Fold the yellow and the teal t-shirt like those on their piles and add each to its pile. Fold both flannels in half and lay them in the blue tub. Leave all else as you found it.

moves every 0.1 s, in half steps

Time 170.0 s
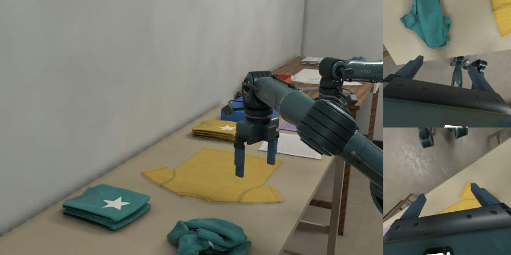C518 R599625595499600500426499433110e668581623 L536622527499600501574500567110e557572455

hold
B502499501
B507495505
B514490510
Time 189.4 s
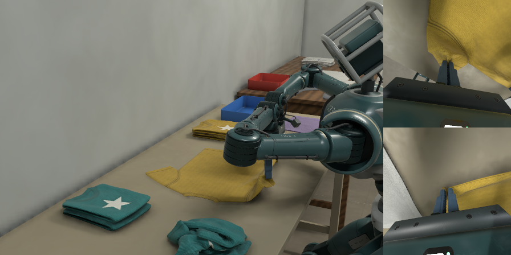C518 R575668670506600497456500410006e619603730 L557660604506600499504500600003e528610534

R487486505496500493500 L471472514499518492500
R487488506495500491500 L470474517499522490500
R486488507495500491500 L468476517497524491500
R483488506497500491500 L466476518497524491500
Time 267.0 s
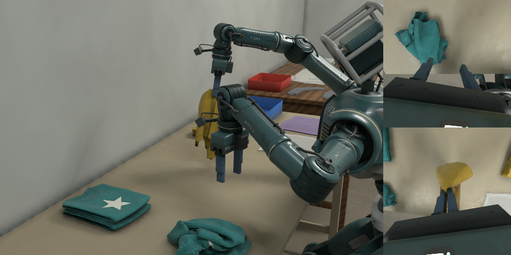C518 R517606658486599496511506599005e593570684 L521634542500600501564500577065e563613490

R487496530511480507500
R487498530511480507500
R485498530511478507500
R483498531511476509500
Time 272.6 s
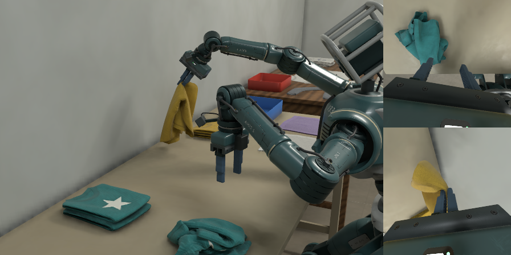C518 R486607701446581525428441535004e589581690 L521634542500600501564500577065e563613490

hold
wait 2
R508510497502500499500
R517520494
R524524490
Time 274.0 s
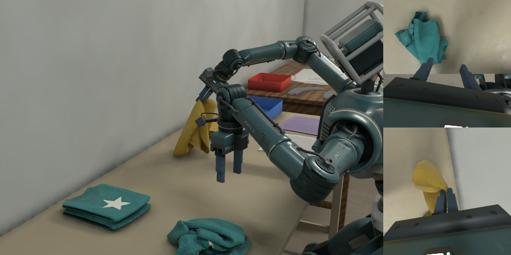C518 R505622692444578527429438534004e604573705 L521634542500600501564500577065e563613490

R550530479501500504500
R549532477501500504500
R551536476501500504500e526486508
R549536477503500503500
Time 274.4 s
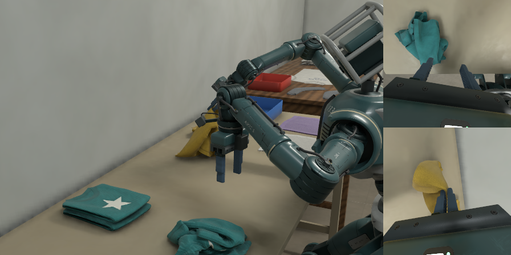C518 R516629687442576528431435533004e610570708 L521634542500600501564500577065e563613490

R550536479503500503500
R548538479
R546542480501500504500
R542544479
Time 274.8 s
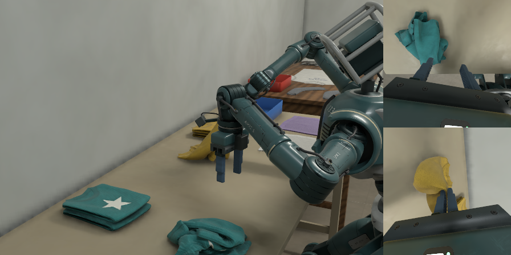C518 R526638682439574529433433532004e613569710 L521634542500600501564500577065e563613490

R542546479503500503500
R540546482504500505500
R538546483502500506500
R535546484501500504500e487508498
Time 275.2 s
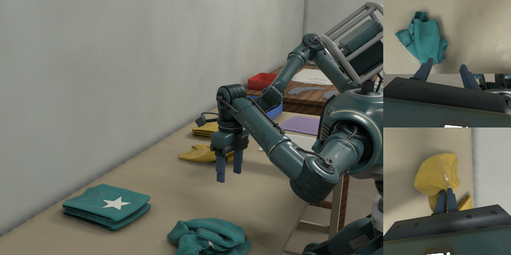C518 R534648678437571530436430531004e612571710 L521634542500600501564500577065e563613490

R533546485501500504500
R533544485501500504500
R531542485503500503500
R530540488
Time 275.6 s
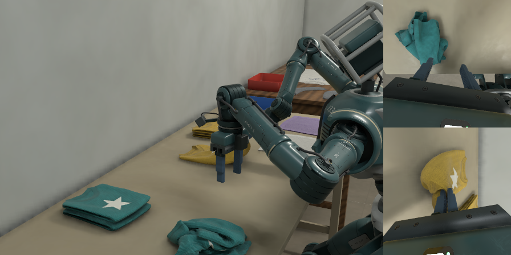C518 R541657675435569532438428529004e608574710 L521634542500600501564500577065e563613490

R526538489501500502500
R524536490501500502500
R521534488501500504500e476518491
R518530492e478516491
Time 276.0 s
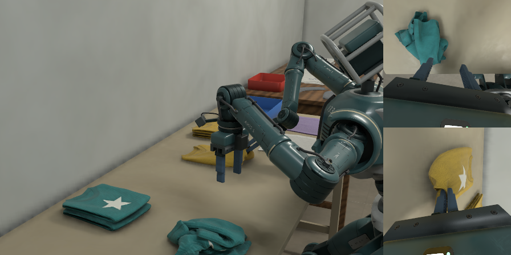C518 R546665673433567532439426529004e603579709 L521634542500600501564500577065e563613490

R514526493
R509516495
R504506499
hold
hold
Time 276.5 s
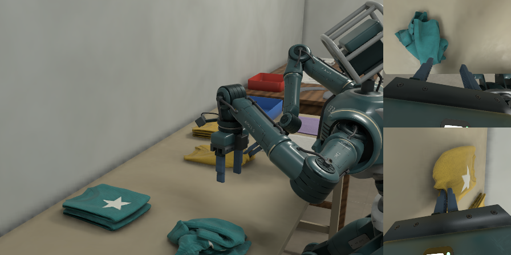C518 R547667672433567532439426529004e601581708 L521634542500600501564500577065e563613490

hold
hold
R500500500500500500531
hold
hold
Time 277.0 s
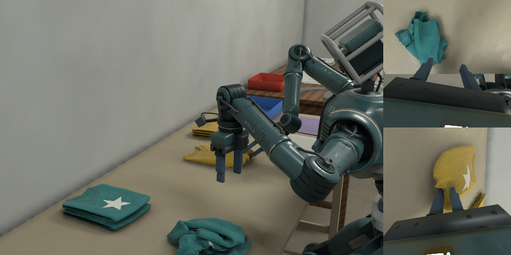C518 R547667672433567532439426529022e601581708 L521634542500600501564500577065e563613490

hold
hold
hold
R513492495500500500506
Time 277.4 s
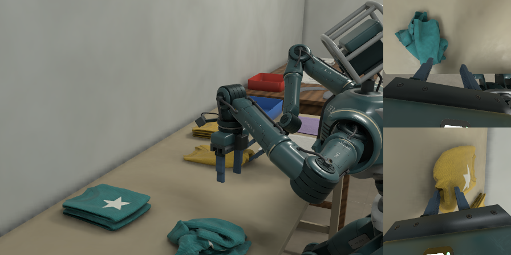C518 R547667672433567532439426529036e601581708 L521634542500600501564500577065e563613490

R536478488499500498500
R545464489497498491507
R540458499496498482500
R534458514493496475505
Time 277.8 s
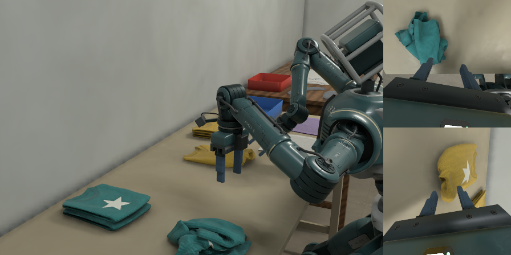C518 R556660671439574530433432530052e608575710 L521634542500600501564500577065e563613490

R533458527492494471500e591458532
R530462532492492471500e591470530
R526470533493494475500e575494533
R517484526494496483500e548510530
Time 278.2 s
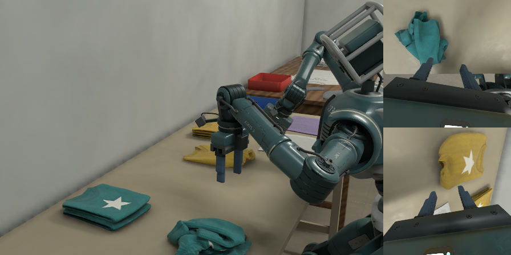C518 R562652678453586523420448530053e626570718 L521634542500600501564500577065e563613490

R508494512497498492500e522510516
R501498502499500498503e503504503
hold
R500500500
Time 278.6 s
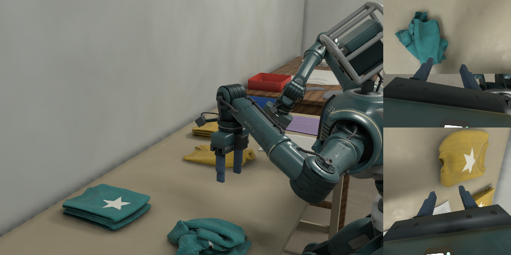C518 R563652678455587522419450530056e629571720 L521634542500600501564500577065e563613490

hold
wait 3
B500497500
B500492500
B499487500
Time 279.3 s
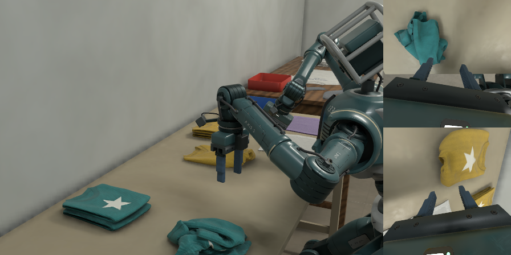C518 R563652679455587522419450530056e629571721 L522634543500600501564499577065e564613491

B499484500
B500481500
B500478500
B500474500
